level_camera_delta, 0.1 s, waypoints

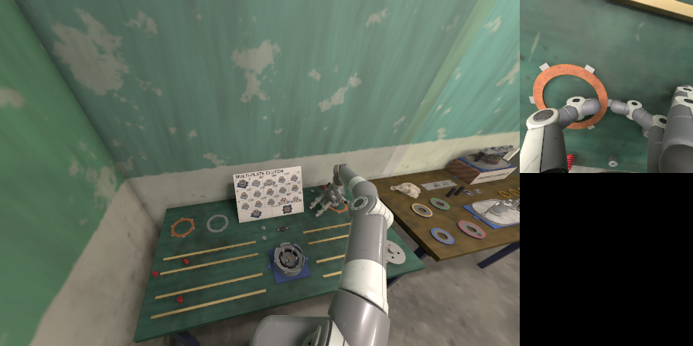R 433 861 734, 0 100 0, -94 0 -35, 14, tips 0 -21 158, 30 119 162, 0 16 160, -30 121 160. Base. Camera 866, 0 63 78, 100 0 0

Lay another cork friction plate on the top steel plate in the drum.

R500493500499501500486t500506497i500491507m500491496r500488509 B500500500
